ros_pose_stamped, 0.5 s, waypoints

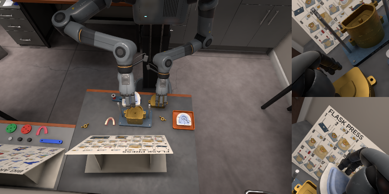R 541 -143 254, -1 0 -100, 100 2 -1, 74, tips 16 2 123, 28 92 124, 6 93 124, -14 42 56. L 428 4 64, 0 1 -100, -100 6 0, 96, tips 17 11 122, 29 -103 125, 6 -105 125, -18 -105 121. Base. Camera 931 -74 926, -50 0 -86, 0 100 0
right_pose: {position: {x: 0.5408, y: -0.1432, z: 0.2542}, orientation: {x: -0.699, y: -0.715, z: 0.003, w: 0.005}}
right_gripper: {position: 0.0735}
right_thumb: {thumb_x: 0.0164, thumb_y: 0.0024, thumb_z: 0.1234}
right_index: {index_x: 0.0277, index_y: 0.0921, index_z: 0.1243}
right_middle: {middle_x: 0.0056, middle_y: 0.0928, middle_z: 0.1245}
right_ring: {ring_x: -0.0135, ring_y: 0.0424, ring_z: 0.0562}
left_pose: {position: {x: 0.4284, y: 0.0037, z: 0.0640}, orientation: {x: -0.686, y: 0.728, z: 0.004, w: 0.002}}
left_gripper: {position: 0.0960}
left_thumb: {thumb_x: 0.0175, thumb_y: 0.0114, thumb_z: 0.1224}
left_index: {index_x: 0.0287, index_y: -0.1027, index_z: 0.1246}
left_middle: {middle_x: 0.0056, middle_y: -0.1053, middle_z: 0.1248}
left_ring: {ring_x: -0.0178, ring_y: -0.1048, ring_z: 0.1215}
base: {forward: 0.0000, left: 0.0000, turn_left: 0.000}

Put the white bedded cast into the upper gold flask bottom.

right_pose: {position: {x: 0.5418, y: -0.1361, z: 0.1538}, orientation: {x: -0.727, y: -0.687, z: 0.003, w: 0.001}}
right_gripper: {position: 0.0585}
right_thumb: {thumb_x: 0.0176, thumb_y: 0.0181, thumb_z: 0.1233}
right_index: {index_x: 0.0267, index_y: 0.0833, index_z: 0.1247}
right_middle: {middle_x: 0.0056, middle_y: 0.0859, middle_z: 0.1238}
right_ring: {ring_x: -0.0134, ring_y: 0.0425, ring_z: 0.0562}
left_pose: {position: {x: 0.4283, y: 0.0035, z: 0.0639}, orientation: {x: -0.686, y: 0.728, z: 0.004, w: 0.002}}
left_thumb: {thumb_x: 0.0172, thumb_y: 0.0122, thumb_z: 0.1223}
left_index: {index_x: 0.0286, index_y: -0.1048, index_z: 0.1239}
left_middle: {middle_x: 0.0056, middle_y: -0.1051, middle_z: 0.1248}
left_ring: {ring_x: -0.0180, ring_y: -0.1048, ring_z: 0.1214}
